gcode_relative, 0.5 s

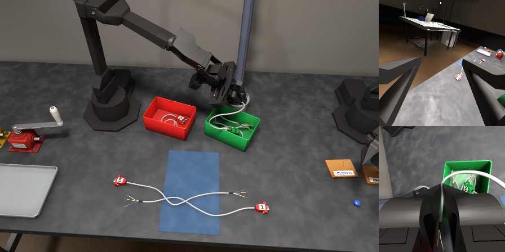R 120 -15 948, -13 58 -80, 91 -26 -34, 2. L 411 284 1003, 63 -77 -13, -75 -64 15, 66. Camera 770 -136 1561, -65 -4 -76, -6 100 1

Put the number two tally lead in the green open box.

T1 G91 G1 X13.7 Y40.3 Z-85.5 A-4.9 B1.1 C-2.6 S0.0
